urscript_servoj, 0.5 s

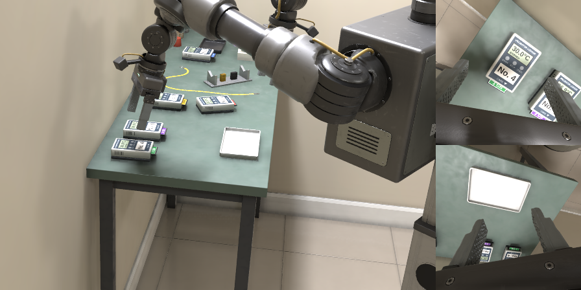R joints 117 17 -109 113 -60 14 122, 479 -72 209, 7 16 -98, -91 41 0, 59. L joints 106 7 -131 68 -67 16 31, 657 214 117, 12 22 -97, 87 -49 0, 100. Torso joints 707. Base. Camera -577 1314 877, 59 -67 -45, -73 -68 6
servoj([2.0471, 0.2939, -1.9096, 1.9777, -1.0542, 0.2526, 2.1367]) # right
rq_move(117) # right
servoj([1.8517, 0.1182, -2.2816, 1.1906, -1.1759, 0.2843, 0.5451]) # left
rq_move(23) # left
set_torso([0.707])
set_base([0.000, 0.000, 0.0000])

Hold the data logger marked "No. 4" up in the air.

servoj([2.0275, 0.1962, -1.8842, 1.9216, -1.0067, 0.2694, 1.9877]) # right
servoj([1.7947, 0.1638, -2.2308, 1.2133, -1.1077, 0.1068, 0.1804]) # left
set_base([0.000, 0.000, 0.0004])
